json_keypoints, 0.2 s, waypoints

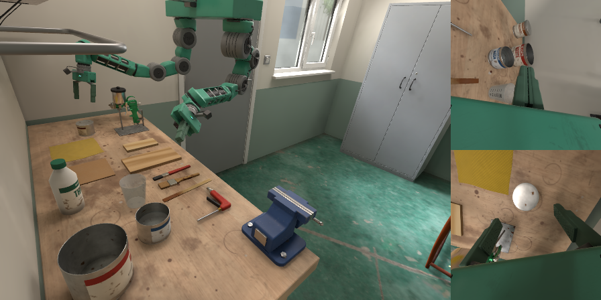R 599 -267 192, 20 11 -97, 49 -87 0, 104. L 482 519 230, 68 67 -31, 56 -19 81, 0. Base. Camera 810 1117 564, -59 -66 -47, -77 64 6
{"right": {"points": [575.7, -280.1, 309.1, 568.8, -212.7, 192.3, 629.9, -320.6, 192.2]}, "left": {"points": [400.9, 439.4, 267.4, 487.8, 517.4, 238.2, 476.6, 521.3, 222.1]}, "base": [0.0, 0.0, 0.000]}

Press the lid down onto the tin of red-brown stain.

{"done": true}
